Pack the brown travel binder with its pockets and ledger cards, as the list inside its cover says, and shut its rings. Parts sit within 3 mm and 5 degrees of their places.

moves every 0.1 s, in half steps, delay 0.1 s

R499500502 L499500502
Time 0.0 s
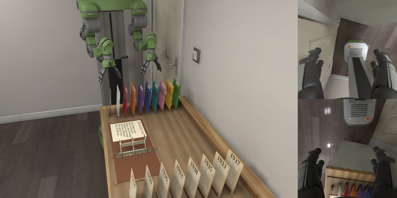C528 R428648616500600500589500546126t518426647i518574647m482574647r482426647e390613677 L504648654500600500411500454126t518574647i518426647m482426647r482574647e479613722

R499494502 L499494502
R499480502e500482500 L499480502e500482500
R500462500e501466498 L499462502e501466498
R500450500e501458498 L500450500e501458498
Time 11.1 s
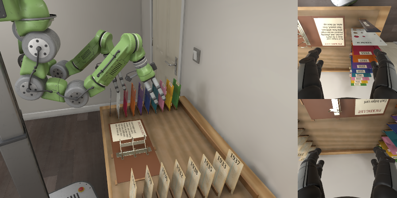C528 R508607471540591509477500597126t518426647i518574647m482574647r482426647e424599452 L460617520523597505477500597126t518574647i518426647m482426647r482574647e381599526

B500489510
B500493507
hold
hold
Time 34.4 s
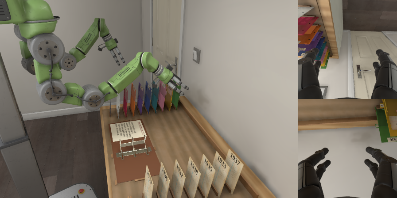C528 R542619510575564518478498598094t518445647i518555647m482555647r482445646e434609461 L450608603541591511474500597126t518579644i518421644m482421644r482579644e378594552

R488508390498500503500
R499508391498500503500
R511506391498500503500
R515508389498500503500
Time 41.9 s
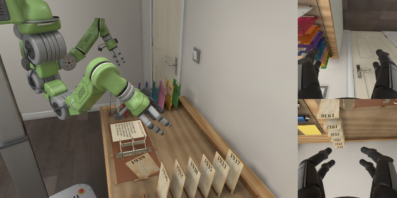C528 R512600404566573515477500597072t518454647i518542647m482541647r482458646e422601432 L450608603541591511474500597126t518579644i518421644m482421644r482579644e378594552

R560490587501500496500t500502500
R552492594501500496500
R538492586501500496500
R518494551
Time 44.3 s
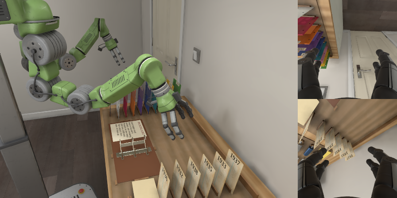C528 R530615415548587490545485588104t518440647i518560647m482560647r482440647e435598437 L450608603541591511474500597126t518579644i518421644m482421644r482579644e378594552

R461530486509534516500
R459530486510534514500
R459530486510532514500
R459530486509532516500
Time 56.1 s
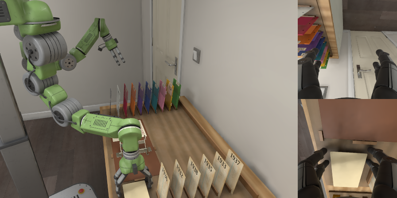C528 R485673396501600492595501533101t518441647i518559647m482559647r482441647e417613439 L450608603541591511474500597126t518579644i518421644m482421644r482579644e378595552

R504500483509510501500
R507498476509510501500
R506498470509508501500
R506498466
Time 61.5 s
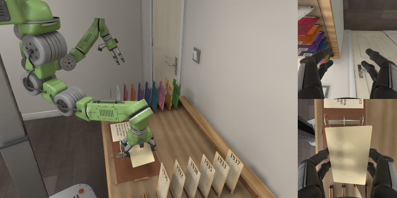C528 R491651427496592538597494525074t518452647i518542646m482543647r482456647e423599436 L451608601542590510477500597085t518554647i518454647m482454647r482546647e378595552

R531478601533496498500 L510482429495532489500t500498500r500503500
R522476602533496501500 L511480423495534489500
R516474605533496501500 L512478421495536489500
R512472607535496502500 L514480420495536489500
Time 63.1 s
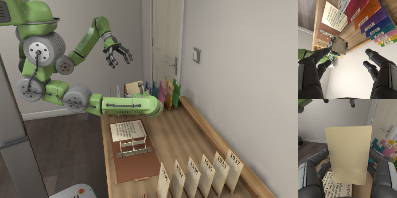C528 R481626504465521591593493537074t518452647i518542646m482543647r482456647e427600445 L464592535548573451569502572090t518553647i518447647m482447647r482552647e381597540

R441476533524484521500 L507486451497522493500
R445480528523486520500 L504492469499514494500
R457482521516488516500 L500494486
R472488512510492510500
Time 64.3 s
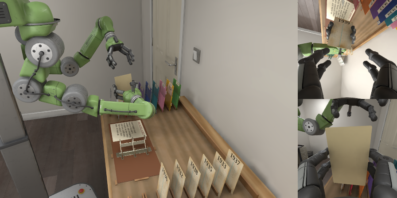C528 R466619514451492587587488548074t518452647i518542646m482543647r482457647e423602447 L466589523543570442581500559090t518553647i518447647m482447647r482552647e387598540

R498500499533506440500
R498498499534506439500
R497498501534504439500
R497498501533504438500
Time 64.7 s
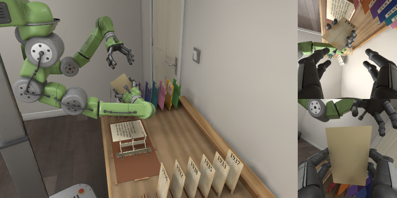C528 R466619514451493587574444537074t518452647i518542646m482542647r482457647e422605447 L466589523543570442581500559090t518553647i518447647m482447647r482552647e387598540

R497498501533506438500
R498498499534506439500
R497500498534504439500
R497500501534504439500
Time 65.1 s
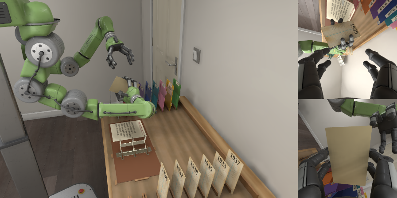C528 R466619514451493587542411516074t518452647i518542646m482542647r482457647e421608447 L466589523543570442581500559090t518553647i518447647m482447647r482552647e387598540

R497498501534504439500
R497498501534504439500
R498498499533506440500
R497498501533506440500
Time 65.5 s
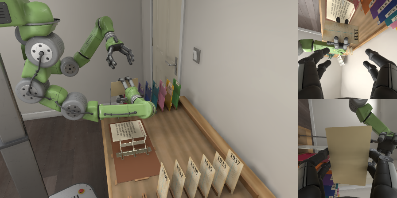C528 R466619514451493587499400492074t518452647i518542646m482542647r482457647e421611447 L466589523543570442581500559090t518553647i518447647m482447647r482552647e387598540

R496498499533504438500 L497500498
R496498499533504438500 L497500493
R498500499534504439500 L499500487
R498500499534504439500 L504502476498500499500
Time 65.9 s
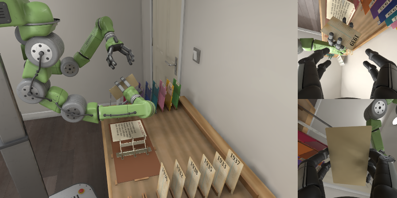C528 R465619514451494587456415470074t518452647i518542646m482542647r482457647e420614447 L466589523543570442581500559090t518553647i518447647m482447647r482552647e387599540

R498498499534504439500 L508504464
R498498499534504439500 L510506454
R497498501534504439500 L512506447
R497498501532504442500e500502500 L511506449
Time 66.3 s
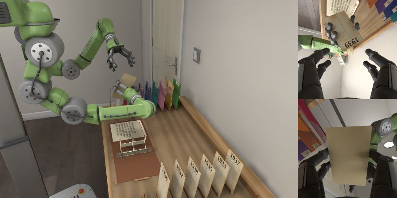C528 R466619514451494587425452454074t518452647i518542646m482542647r482457647e420616447 L468590516543569442581500559090t518553647i518447647m482447647r482552647e390602537

R497498501529504447500 L507504458
R496500499520502460500 L503504471
R497500501512502475500 L501502484
R497498501506502487500 L500500493
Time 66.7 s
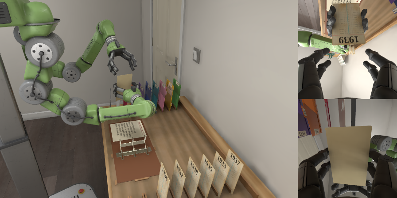C528 R465619514451495587413492451074t518452647i518542646m482542647r482457647e420617447 L470591507543569442581500559090t518553647i518447647m482447647r482552647e392605534

L498500499499500502500
hold
hold
L497504498
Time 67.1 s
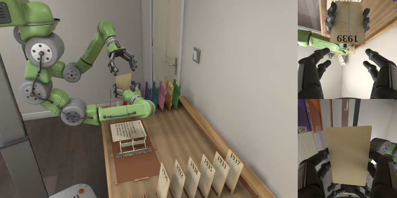C528 R466619514451495587413498451074t518452647i518542646m482542647r482457647e420617447 L470592506542569442581501559090t518553647i518447647m482447647r482552647e393605533

L499512494
L502524494501500498500
L502532494
L499534497
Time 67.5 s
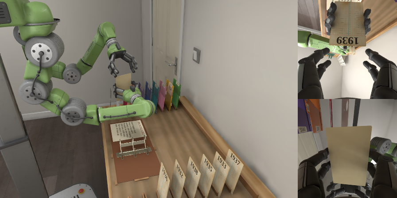C528 R465619514451495587413498451074t518452647i518542646m482542647r482457647e420617447 L471594505542569442581500559090t518553647i518447647m482447647r482552647e393608533

L497532501
L496524502
L496514502
L497506501
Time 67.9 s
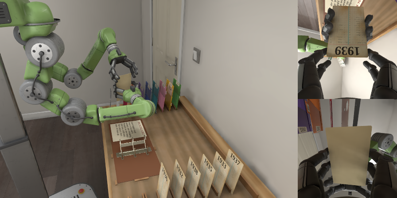C528 R466619514451495587413498451074t518452647i518542646m482542647r482457647e420617447 L471601505543569442581500559090t518553647i518447647m482447647r482552647e393614533

hold
hold
hold
Lt500493500i500505500m500505500r500495500
Li500510500m500510500r500490500
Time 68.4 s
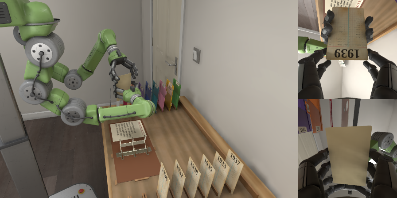C528 R465619514451495587413498451074t518452647i518542646m482542647r482457647e420617447 L471602505543569442581500559090t518553647i518447647m482447647r482552647e393615533

Li500504500m500504500r500496500
Lt500502500i500505500m500505500r500496500
Li500502500m500502500
hold
Lt500498500i500503500m500503500r500497500
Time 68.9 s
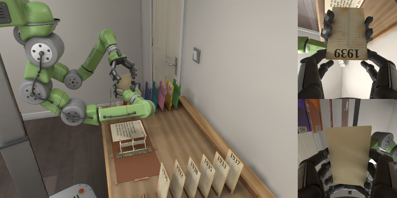C528 R466619514451495587413498451074t518452647i518542646m482542647r482457647e420617447 L471602505543569442581500559079t518550647i518455647m482456647r482544647e393615533

Lr500497500
Lt500497500i500503500
Lt500497500i500503500m500502500r500497500
hold
Rt500501500i500499500m500499500r500501500
Rt500501500i500500501m500499500r500500501
Rt500499500i500501500m500501500r500499500
Rt500498500i500502500m500502500r500498500
Rt500497500i500502500m500503500r500498500
Rt500497500i500503500m500503500r500497500
Rt500492500i500511500m500511500r500490500
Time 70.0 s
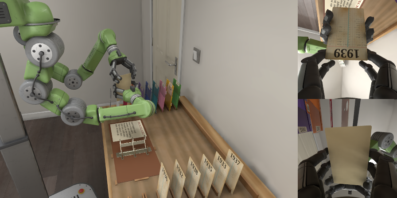C528 R466619514451495587413498451080t518449647i518545647m482545647r482455647e420617447 L471602505543569442581500559075t518548647i518457647m482459647r482540647e393615533

Rt500488500i500516500m500515500r500485500
Rt500492500m500513500
Rt500497499r500493499
hold
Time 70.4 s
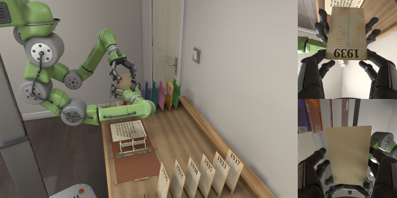C528 R466619514451495587413498451105t518438647i518560647m482559647r482441647e420617447 L471602505543569442581500559075t518548647i518457647m482459647r482540647e393615533

hold
hold
hold
R499500497
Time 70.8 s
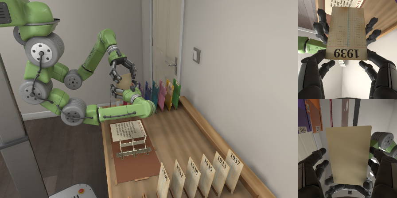C528 R466619514451495587413498451106t518439646i518561647m482561647r482439647e420617447 L471602505543569442581500559075t518548647i518457647m482459647r482540647e393615533

R502500489
R509500480
R516500465
R523502455497500501500
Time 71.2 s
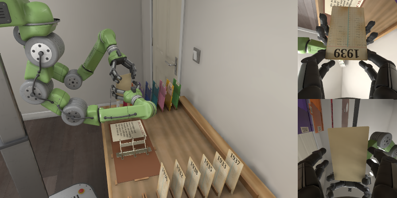C528 R467620511451495587413498451106t518439646i518561647m482561647r482439647e421617446 L471602505543569442581500559075t518548647i518457647m482459647r482540647e393615533

R529506450492502502500
R529510457485506504500
R527512468476508508500
R522514479468510507500
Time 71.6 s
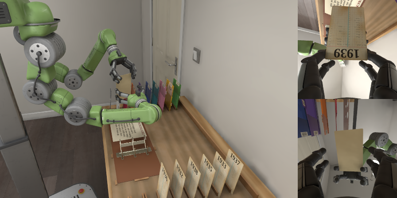C528 R474622501454501589411492454106t518439646i518561647m482561647r482439647e425616445 L471602505543569442581500559075t518548647i518457647m482459647r482540647e393615533

R520516485466512508500
R521518487464514510500
R522516486464514510500
R525514485466516508500 L500498500500498500500
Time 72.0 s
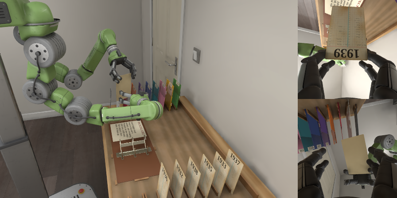C528 R479626498461520590409476466106t518439646i518561647m482561647r482439647e426614444 L471602505543569442581500559075t518548647i518457647m482459647r482540647e393615533

R528512483468518505500 L504496501498492499500
R531512480471522504500e503496499 L512490503499484497500e513512499
R532510478471526504500 L519482504498476496500
R532508478473528504500 L527478504496470495500
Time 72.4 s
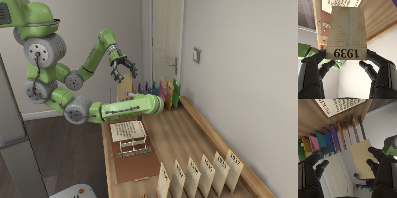C528 R486630494473539588407466486106t518439646i518561647m482561647r482439647e426613443 L474601506548569445576499565075t518548647i518457647m482459647r482540647e394617533

R533506476473528504500 L529474503495466494500
R533506476473528504500 L533476505496462495500
R534504475474528502500 L533476508496462495500
R535500473477530499500 L536478515497462493500
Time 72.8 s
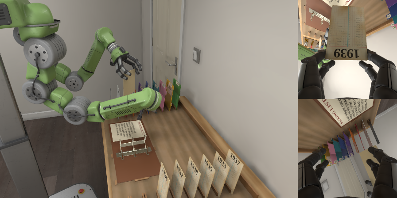C528 R494632489489555583408463512106t518439646i518561647m482561647r482439647e426614443 L481596507562565457557500582075t518548647i518457647m482459647r482540647e395617530

R535496470479532498500 L540482523497462493500
R535492470481534496500 L542488531497462493500
R534488468483536496500 L543492539499462494500
R535486466485536494500 L544494545499462494500
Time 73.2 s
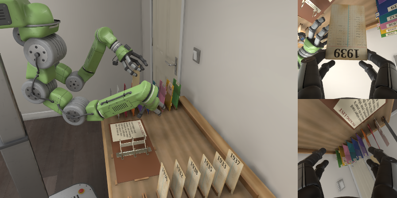C528 R503631482508567574413468538106t518439646i518561647m482561647r482439647e425614443 L491593512574562474533500594075t518548647i518457647m482459647r482540647e397616527

R535486466485534494500 L547492544499460494500
R535486466485534494500 L546494546501460496500
R535484466486536493500 L542494548501462496500
R532478464487536491500 L530496559499464497500
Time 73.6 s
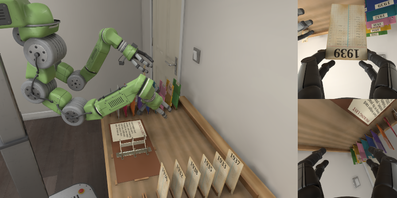C528 R511629474528573562425476562106t518439646i518561647m482561647r482439647e424615443 L501592523580560496505499600075t518548647i518457647m482459647r482540647e401614526

R527468460489536488500 L513498574499466497500
R521462459490536486500 L497502585499470497500
R519460457493536486500 L485508589501474498500
R520458456494536484500 L481520577500482500500
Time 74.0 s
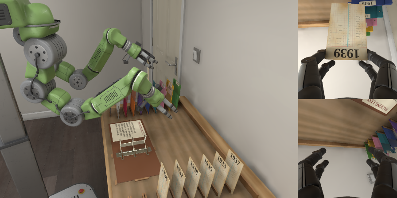C528 R518623465548574546442487581106t518439646i518561647m482561647r482439647e422615443 L504592538580559514483500598075t518548647i518457647m482459647r482540647e403613527

R522458454494536484500 L485534558500488500500
R522460457493534486500 L491546535
R520464460493532486500 L496552519
R515470467493526488500 L500552507
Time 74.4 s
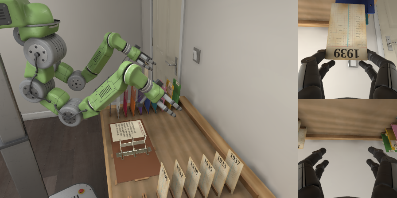C528 R524614455565570529463496593106t518439646i518561647m482561647r482439647e421616443 L502600549579559520475500597075t518548647i518457647m482459647r482540647e398616531

R510478478496518492500 L501550503
R505486489499510494500 L500538500
R499494497499506497500 L499526502
L499512502
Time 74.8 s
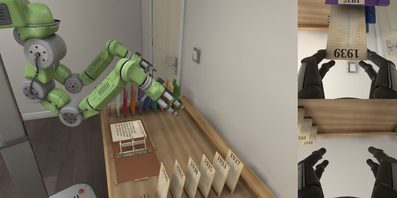C528 R526611451572567519474499597106t518439646i518561647m482561647r482439647e421616443 L503610550578559520475500597075t518548647i518457647m482459647r482540647e394620531

L497504501
hold
hold
R496498499 L497498501
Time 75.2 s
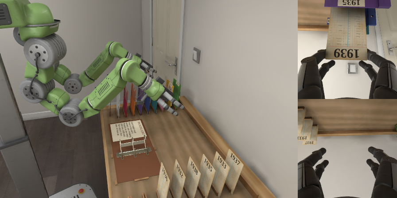C528 R526611451572567519475500597106t518439646i518561647m482561647r482439647e421616443 L503611550579559520475500597075t518548647i518457647m482459647r482540647e393621531

hold
hold
hold
hold
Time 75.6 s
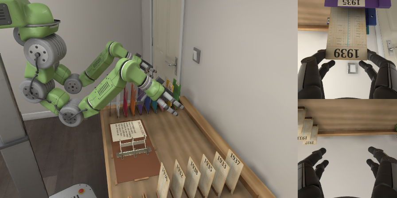C528 R526611451572567519475500597106t518439646i518561647m482561647r482439647e420616443 L503611550579559520475500597075t518548647i518457647m482459647r482540647e393621531

hold
L499498502
L502500504501498498500
L504500505501498496500
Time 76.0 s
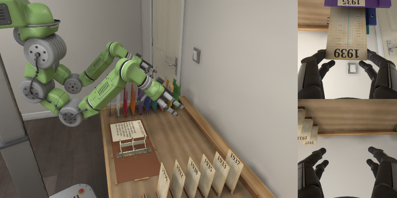C528 R526611451572567519475500597106t518439646i518561647m482561647r482439647e420616443 L503611550579558520475500597075t518548647i518457647m482459647r482540647e393621531

L505502506
L504506508501500496500
L503510509
L503516507502498497500
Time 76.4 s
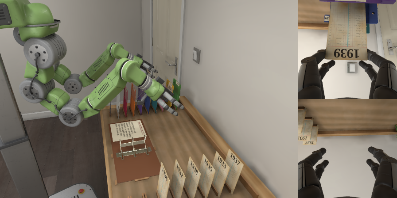C528 R526611451572567519475500597106t518439646i518561647m482561647r482439647e420616443 L505612552580556521475500597075t518548647i518457647m482459647r482540647e393621531

L501520506
L499528504
L498532503499500497500
L498534503
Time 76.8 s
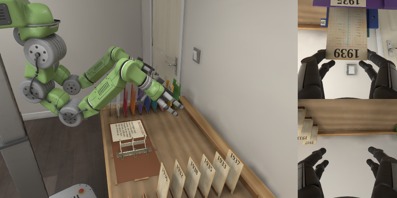C528 R526611451572567519475500597106t518439646i518561647m482561647r482439647e420616443 L506617553580555522474500596075t518548647i518457647m482459647r482540647e391623531

L496532502
L496528502
L497524501
L497520501
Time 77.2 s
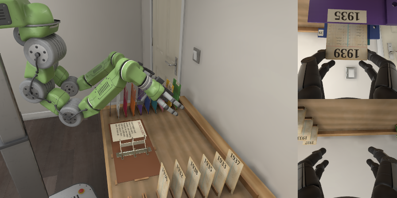C528 R526611451572567519475500597106t518439646i518561647m482561647r482439647e420616443 L506624553581555522474500597075t518548647i518457647m482459647r482540647e387625531

L496514499
L496508499
hold
hold
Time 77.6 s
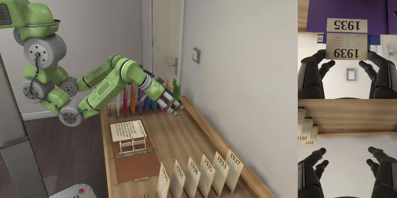C528 R526611451572567519475500597106t518439646i518561647m482561647r482439647e420616443 L506627553581555522474500597075t518548647i518457647m482459647r482540647e386626530

hold
Rt500506501i500496500m500496500r500505500 Lt500499500i500501500
Lt500501500i500500501
Rt500505500i500496500m500496500r500505500 Li500499500m500499500r500501500
Rt500501500 Lt500502500i500498500m500498500r500502500
Rt500501500i500496501m500496501r500504501 Lt500502500i500498500m500497500r500503500
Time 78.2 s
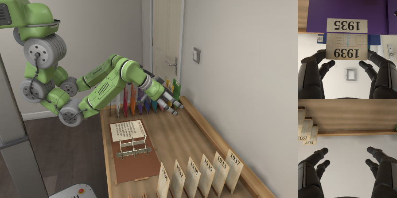C528 R526611451572567519475500597097t518444647i518557647m482557647r482444647e420616443 L506627553581555522474500597077t518549647i518456647m482459647r482540647e386626530

Ri500498500m500498500r500501500 Lt500503500i500497500m500496500r500504500
Ri500495500m500495500r500505500 Lt500508500i500491500m500488500r500513500
Ri500500499m500500499r500499500 Lt500506500i500491500
Rr500498500 Lt500502500
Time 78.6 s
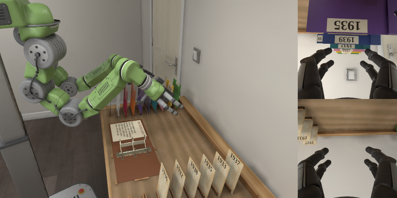C528 R526611451572567519475500597092t518445647i518554647m482554647r482447647e420616443 L506627553581555522474500597085t518553647i518452647m482453647r482546647e386626530

hold
hold
Lm500499500
R499500494 L497494501
R505502486 L497484501
